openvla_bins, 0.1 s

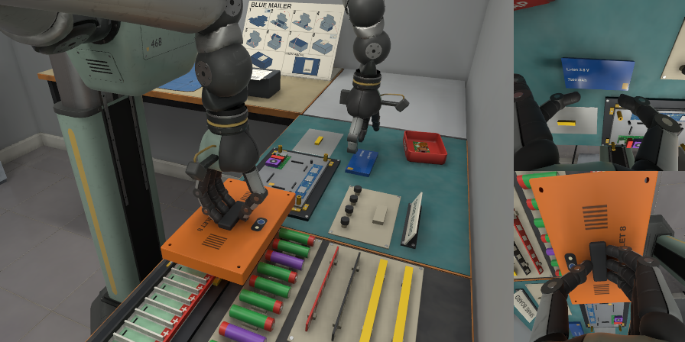R -38 62 638, 3 86 50, -91 -19 37, 18, tips 0 -19 145, 23 18 147, 0 17 147, -23 17 146. L 243 -61 936, 0 86 51, -45 46 -77, 52, tips 0 36 132, 23 -102 129, 0 -34 134, -23 -102 129. Base. Camera 467, -1 -86 -50

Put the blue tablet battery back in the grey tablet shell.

128 128 128 128 128 128 7 128 128 128 128 128 128 128 128 128 128 128 128 129 131 129 128 133 130 105 128 128 128 128 128 128 128 128 128 128 128 128 128 128 128
